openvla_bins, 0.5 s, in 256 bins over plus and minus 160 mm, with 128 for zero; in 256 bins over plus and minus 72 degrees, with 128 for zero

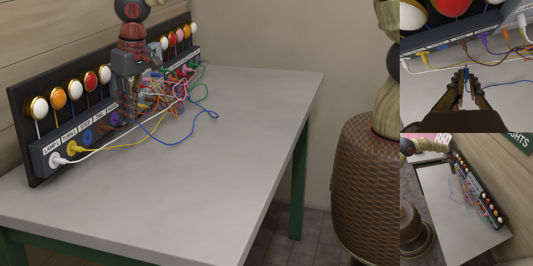R -179 -49 1117, -10 85 52, 59 -37 72, 12. Base. Camera 1331, -4 -91 -42

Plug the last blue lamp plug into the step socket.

79 166 130 128 109 120 13 128 128 128
